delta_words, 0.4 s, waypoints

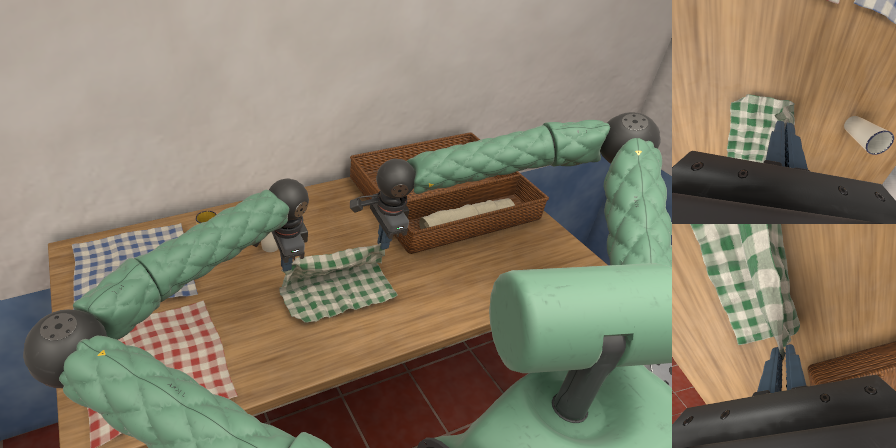R 150 897 1045, -4 99 11, -38 -11 92, 7. L -86 897 955, -4 99 11, -37 -12 92, 2. Base. Camera 1019, 2 63 78, 100 -4 0

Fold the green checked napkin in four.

R right 14 down 29 near 34 tipaway 7 tipleft 3 close 2 L right 14 down 29 near 34 tipaway 7 tipleft 2 open 1 B500500500
